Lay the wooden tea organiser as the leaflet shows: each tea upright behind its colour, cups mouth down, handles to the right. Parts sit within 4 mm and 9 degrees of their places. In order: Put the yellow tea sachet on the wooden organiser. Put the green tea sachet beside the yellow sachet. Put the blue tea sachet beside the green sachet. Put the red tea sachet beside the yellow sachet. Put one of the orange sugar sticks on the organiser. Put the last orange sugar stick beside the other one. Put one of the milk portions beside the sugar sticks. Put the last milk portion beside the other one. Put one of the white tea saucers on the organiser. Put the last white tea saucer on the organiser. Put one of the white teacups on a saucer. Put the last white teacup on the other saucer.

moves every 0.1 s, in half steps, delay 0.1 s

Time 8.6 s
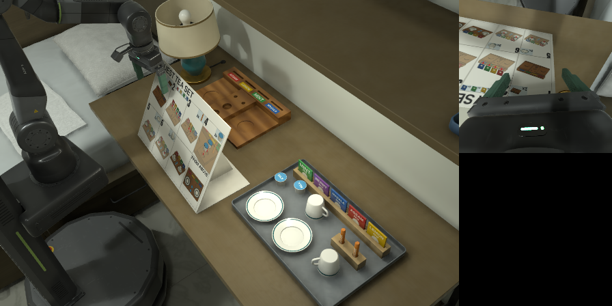C546 R417726548500600500428500569110e341623521

hold
R500494500
R500480500e500482500
R498462500e500464500
R498454500e498454500
R498454500e498456500
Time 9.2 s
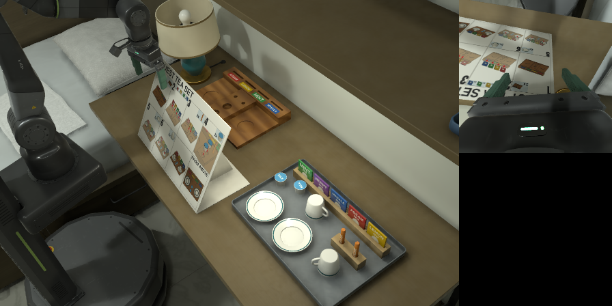C546 R417719548500600500428500569110e340616520

R498460500e502458500
R498476500e503468503
hold
hold
R500498500
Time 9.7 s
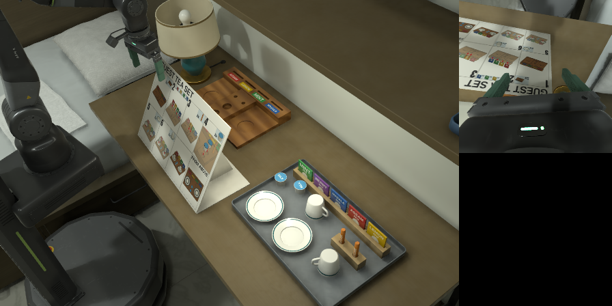C546 R417713548500600500428500569110e341610521

hold
hold
B500498498
B501491493
B502479485
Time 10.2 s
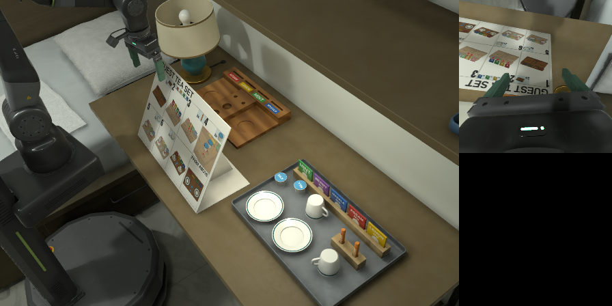C546 R418713546500600500428500570110e342610520

B504468476
B505458468
B505449461
B505442456
B505437452
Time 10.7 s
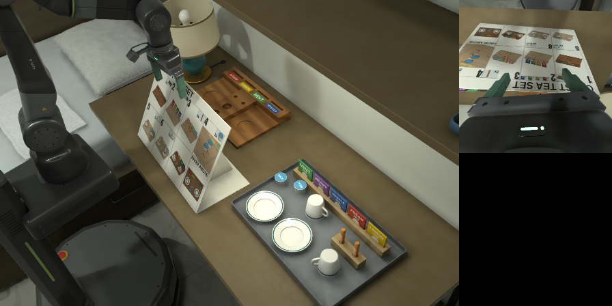C546 R442713518500600500438500578110e363610501

B505435450
B505434449
B505436451
B505439454
B505445458
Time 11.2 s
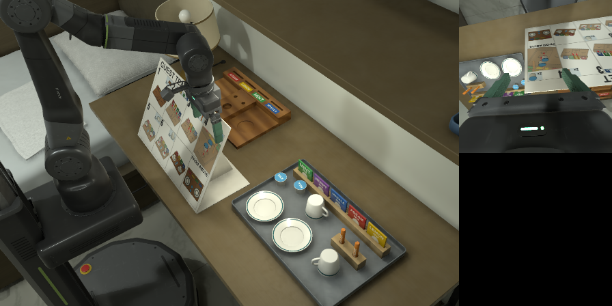C546 R467713475500600500452500588110e383610476

B505453463
B504462470
B503472478
B502483487
hold
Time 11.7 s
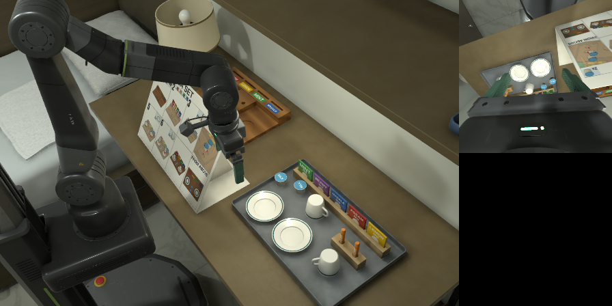C546 R479713444500600500462500593110e398610452

hold
hold
hold
hold
hold
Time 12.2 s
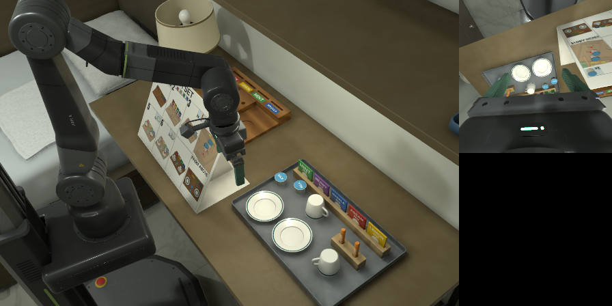C546 R479713444500600500462500593110e398610451

hold
E504500
E523501
E554503
E588505
E610506
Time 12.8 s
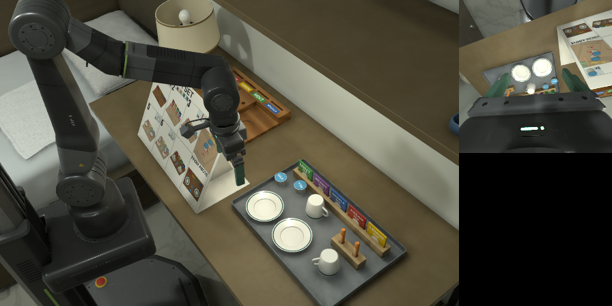C546 R479713444500600500462500593110e398610451

E616506
E602506
E572504
hold
hold
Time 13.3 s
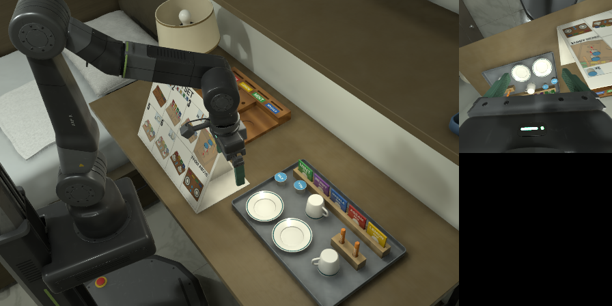C546 R479713444500600500462500593110e398610451

hold
hold
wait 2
R500498500500500500460
R508486498500504500460
R521476496500510500460
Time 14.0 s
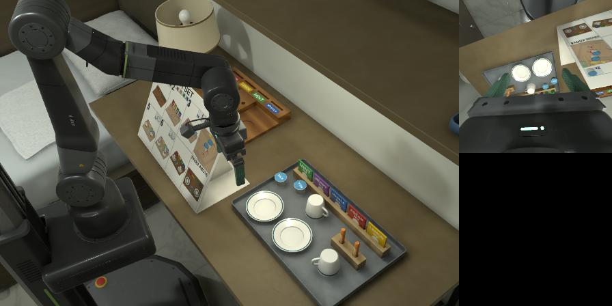C546 R480713444500600500463500593110e399610451

R544494490500518500500
R569520484500526500500
R584536481500532500500
R587538480500536500460
R584536481498538499460
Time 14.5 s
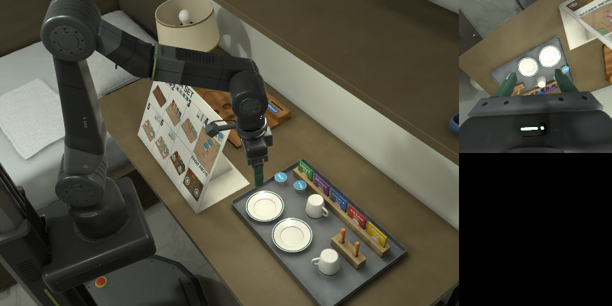C546 R498716440499600500488500599062e418615451

R579536482499538497464
R574534482499538497500
R573532481500538500500
R573530484500536500500
R571532485499536497500
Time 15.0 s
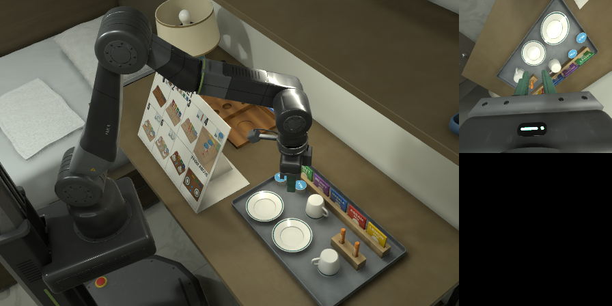C546 R518725435499600500520500598026e435622450

R571530485499538497500
R569530484501538498500
R572532483501538498500
R573532484498538499500
R576532483498536499500
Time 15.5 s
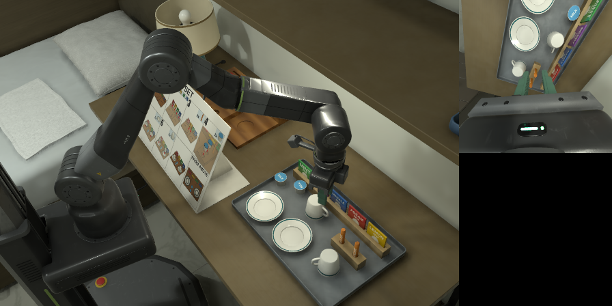C546 R538734431499600500553500585026e454635448

R579534482500536500500
R587538480501538498500
R590540479499536497500
R579538482499530497500
R561534486499522497500
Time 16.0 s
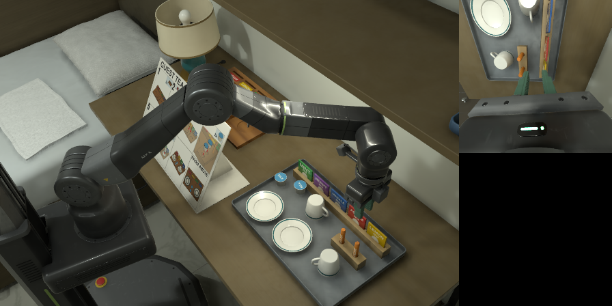C546 R563746425499600500580501560026e476661445

R540534490498512499500
R524536495500506500500
R510532499
R503524499
R499512502
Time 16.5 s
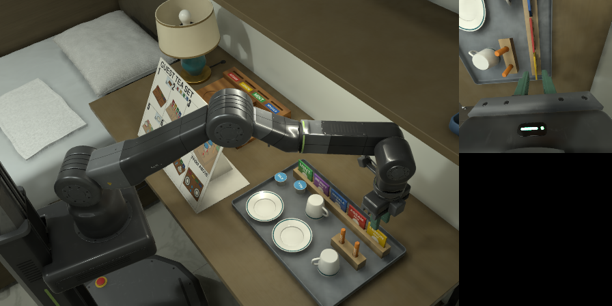C546 R570755423499600500584501555026e482673444

R496506503
R496502503
hold
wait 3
R496496503
hold
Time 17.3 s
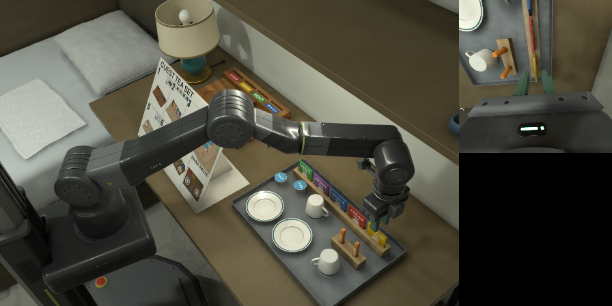C546 R569756423499600500584501555026e482673444

hold
R497496501
hold
R497500501
R498512499
R498524499498500499500
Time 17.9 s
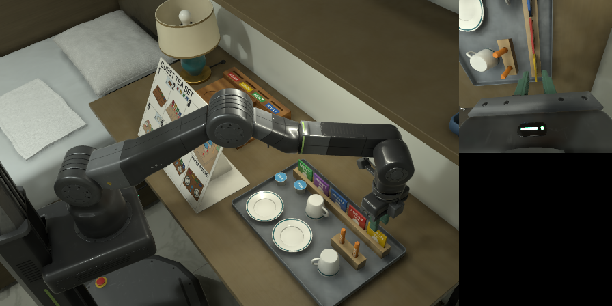C546 R569756424499600500584500555026e482673444

R498532499
R497534501
R496530500
R497520501
R497508501
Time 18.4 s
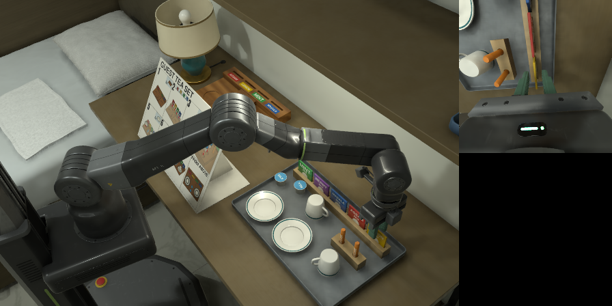C546 R569764423500600499584501555026e484676444

hold
R497498501
R497498501500500500474
hold
hold
hold
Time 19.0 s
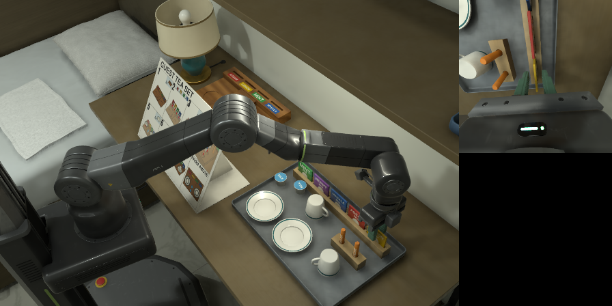C546 R569765423500600499584501555026e484677444

hold
hold
hold
hold
R499480502
R499462502
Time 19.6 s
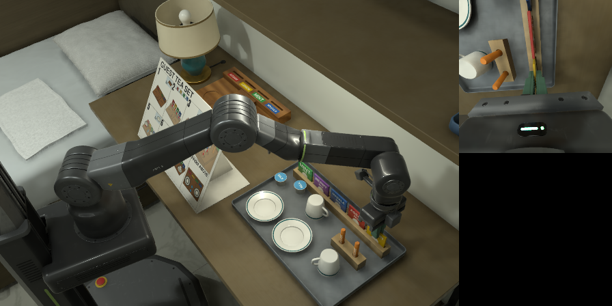C546 R569765423499600499584501555003e484676444

R497462501
R496474500
R497480501
R500480504
R501482519
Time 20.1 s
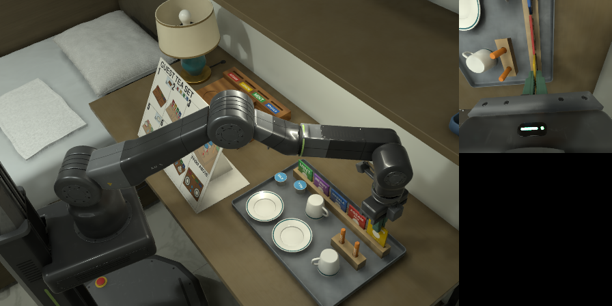C546 R569757423500600499584501555003e482673444

R504486539
R503492568
R499496591
R484496601
R470494602
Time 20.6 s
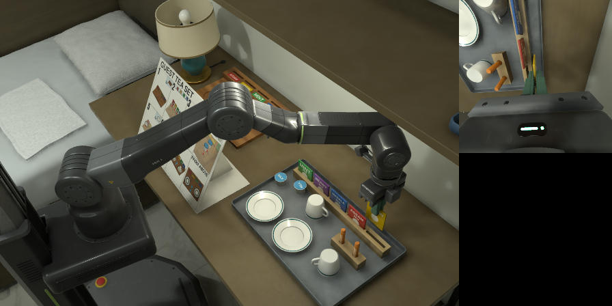C546 R570755440500600499584501555003e481670454

R458494600
R451494599
R450494598
R450496598
R450496598
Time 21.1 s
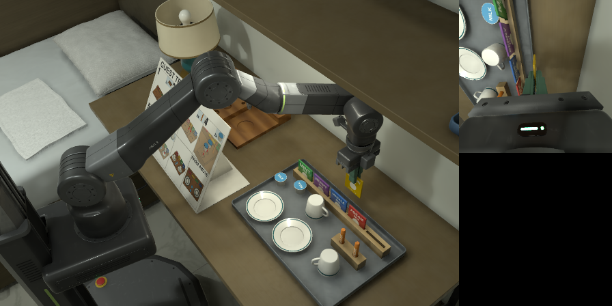C546 R560755464500600499584501555003e474660465

R450496598
R451494596
R449496595500498500500
R449494595
R449496595
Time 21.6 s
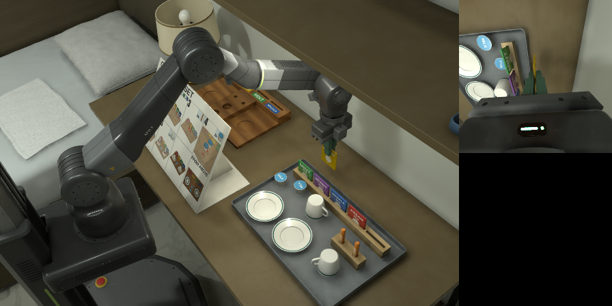C546 R545754493500600499583501555003e463651481

R451496596
R451496596
R451496596
R451494596503500499500
R451496596
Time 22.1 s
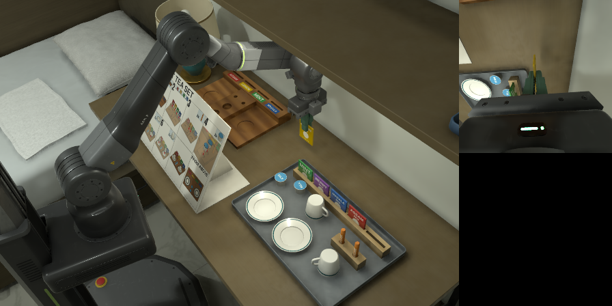C546 R533753516500600499583501555003e456649491

R450496593
R450496593
R451494596
R451496596
R452496594
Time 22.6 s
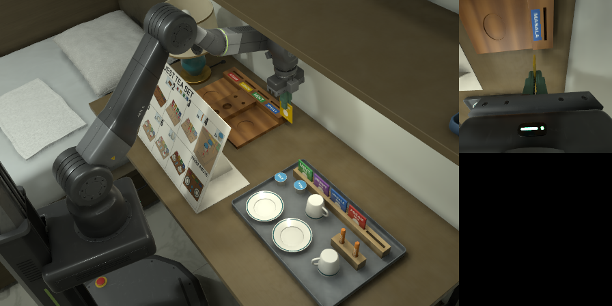C546 R519752545500600499583500555003e447650506

R450496593
R450496593502498501500
R452496594
R452496594
R451496596
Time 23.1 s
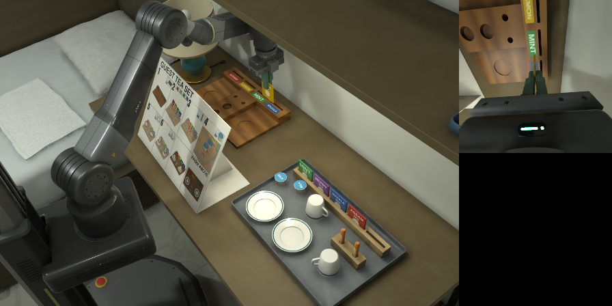C546 R506752572500600500583500556003e439656519

R451496592
R458496579
R467496564
R477502542
R484508525
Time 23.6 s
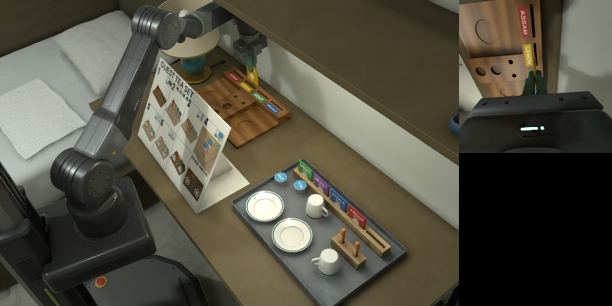C546 R495751593500600500583500556003e434665529

R491516511
R497516505
R500512500
R498506499
hold
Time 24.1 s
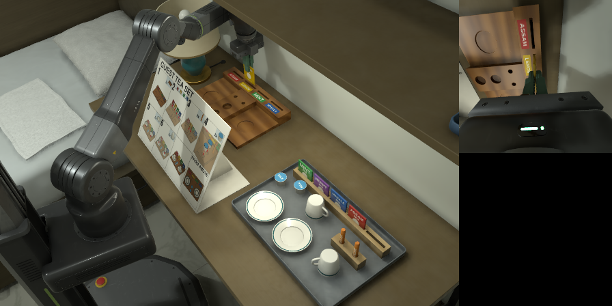C546 R493755596500600500583500556003e434667531

hold
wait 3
R501498494
hold
R500498496
hold
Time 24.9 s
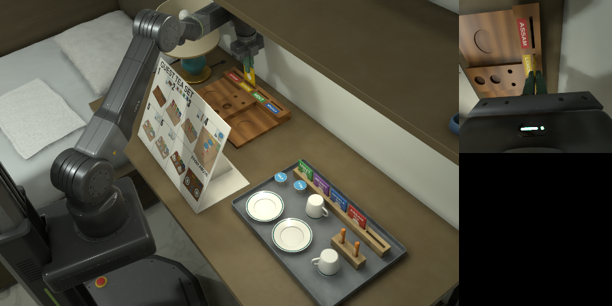C546 R494756596500600500583500556003e434667531

hold
R497500496
R498504495498500499500
R500506496
R499508497
R499510497
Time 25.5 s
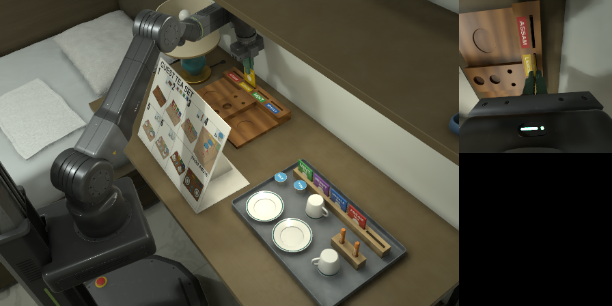C546 R494757595500600499583500556003e434668531

R499510497
R499508497
R499506497
R499508497
R499508497
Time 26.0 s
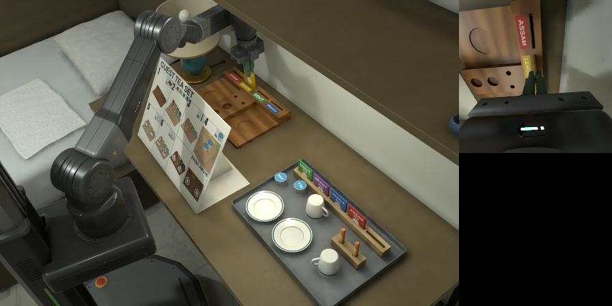C546 R494760595500600499583500556003e435669531

R499508497
R499508497
R498510499
R498508499
R499508497
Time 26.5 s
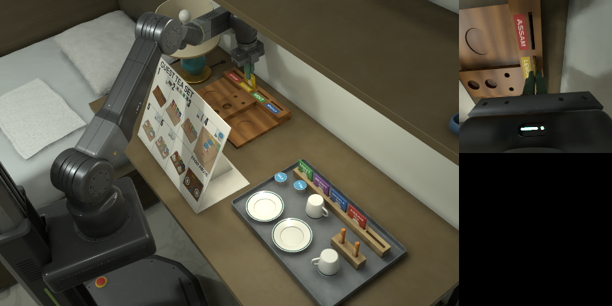C546 R494763595500600499583500556003e435670532

R499508497
R499508497500500500515
hold
hold
hold
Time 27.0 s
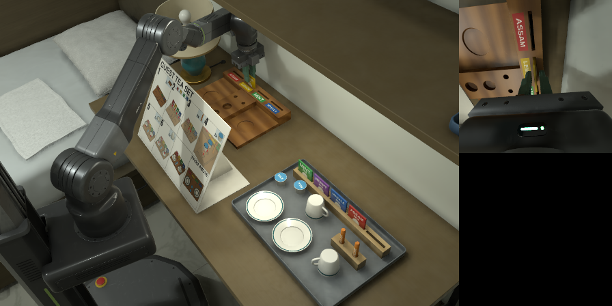C546 R494765595500600499583500556018e435672532

hold
hold
hold
R499476497
R499450497501500498508
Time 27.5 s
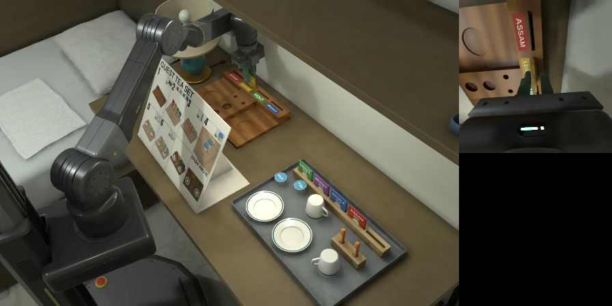C546 R494763595500600499583500556018e435671532

R498430495
R500426488
R509442468
R518464444
R526484416
